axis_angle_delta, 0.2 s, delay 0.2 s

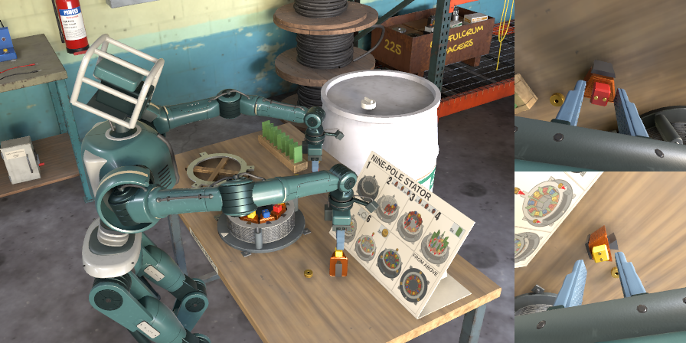R 607 -251 124, 0 -1 -100, -22 -98 1, 39. L 629 187 84, 1 0 -100, -23 -97 0, 39. Base. Camera 279 -1450 1130, 7 85 -53, 99 -12 -5

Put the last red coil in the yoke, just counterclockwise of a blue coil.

right position: 0.0 0.0 0.0
left position: 0.0 0.0 0.0; gripper: 0.0
base: 0.0 0.0 0.0
